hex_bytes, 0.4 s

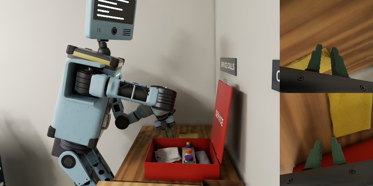R 147 466 1207, 30 95 -3, 94 -30 -18, 20. L 194 459 1437, 33 95 1, 73 -26 63, 20. Base. Camera 1285, -1 16 99, 100 6 0

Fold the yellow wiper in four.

81880D7E6804808868D198068087DE7F380C843D16800800800
